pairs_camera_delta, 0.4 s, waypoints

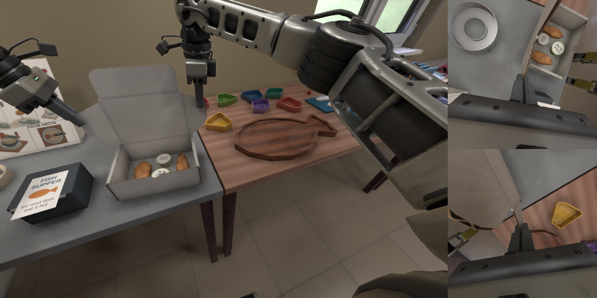R -69 -135 477, -4 74 67, -6 -67 74, 2. L -371 -74 421, 36 56 75, 44 61 -66, 2. Base. Camera 409, 0 -74 -67

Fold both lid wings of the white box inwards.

R: position x=-1 y=+9 z=-11 rotation rx=-0.4 ry=+12.6 rz=+11.4 grip=-2 | L: position x=+12 y=+10 z=-11 rotation rx=+0.1 ry=-12.4 rz=-11.3 grip=-2
